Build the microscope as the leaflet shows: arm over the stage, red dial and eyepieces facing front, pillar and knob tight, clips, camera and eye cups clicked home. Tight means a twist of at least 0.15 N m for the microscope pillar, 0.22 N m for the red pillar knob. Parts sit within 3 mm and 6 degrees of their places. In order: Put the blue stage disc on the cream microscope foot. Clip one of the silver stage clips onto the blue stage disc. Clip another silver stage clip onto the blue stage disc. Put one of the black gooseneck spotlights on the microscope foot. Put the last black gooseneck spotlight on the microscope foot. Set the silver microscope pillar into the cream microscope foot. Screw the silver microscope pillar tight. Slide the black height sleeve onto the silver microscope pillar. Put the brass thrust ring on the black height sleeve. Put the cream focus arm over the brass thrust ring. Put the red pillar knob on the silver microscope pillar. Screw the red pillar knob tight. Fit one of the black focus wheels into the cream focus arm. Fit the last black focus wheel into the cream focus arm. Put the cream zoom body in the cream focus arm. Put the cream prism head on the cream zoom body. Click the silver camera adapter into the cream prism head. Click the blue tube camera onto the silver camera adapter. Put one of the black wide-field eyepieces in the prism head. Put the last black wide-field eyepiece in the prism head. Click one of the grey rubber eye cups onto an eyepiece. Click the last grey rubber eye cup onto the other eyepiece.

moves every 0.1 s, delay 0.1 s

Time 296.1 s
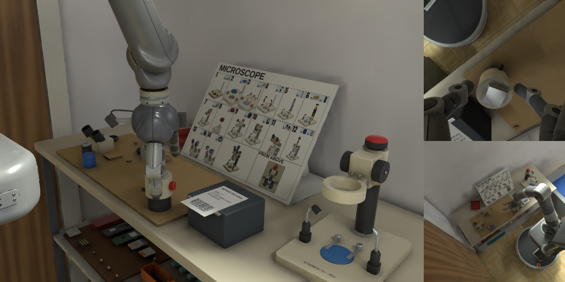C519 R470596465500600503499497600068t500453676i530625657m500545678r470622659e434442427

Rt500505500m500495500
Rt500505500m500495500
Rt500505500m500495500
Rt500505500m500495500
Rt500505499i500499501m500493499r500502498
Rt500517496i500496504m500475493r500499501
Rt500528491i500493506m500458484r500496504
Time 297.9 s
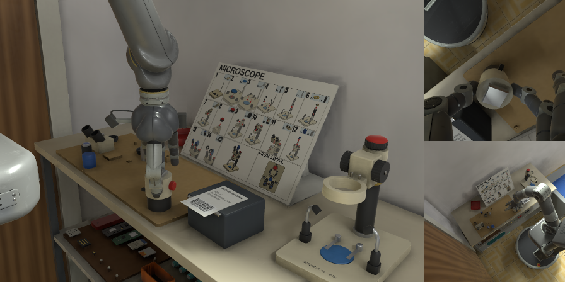C519 R470597465500600503499497600051t500462675i530606672m500536678r470602673e434442427

R500482500500501500500i500499501r500496502
R500469500500508500500i500498501r500496502
R501458499500519501500i500499500
R508456495499526501500i500502498
R521462489499530501500i500500499r500499500
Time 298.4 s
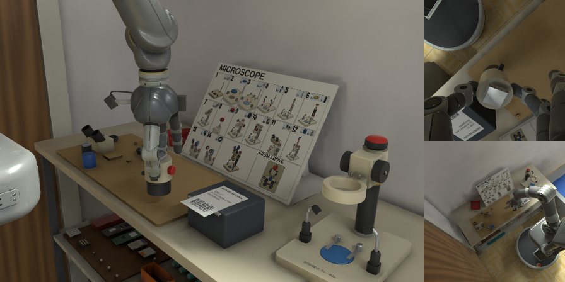C519 R470584465500600503513497599051t500462675i530600675m500536678r470595676e427437420

R534471482499531501500i500497501
R544478476499530500500i500494503
R549483472499529500500i500494503
R550485471499529500500
R551485471499528500500e513505507
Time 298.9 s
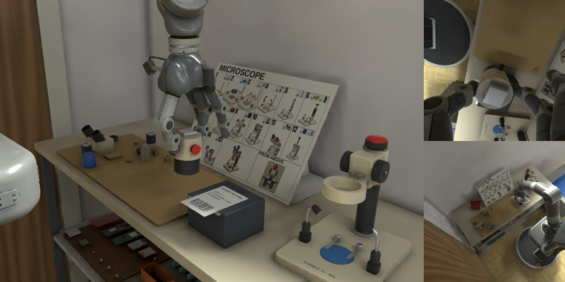C519 R489569454501600502565498576051t500462675i530597675m500536678r470594676e426435413

R551484471500528500500
R550484472500528499500
R550485471499528499500
R550485472499528499500
R550485473500528499500
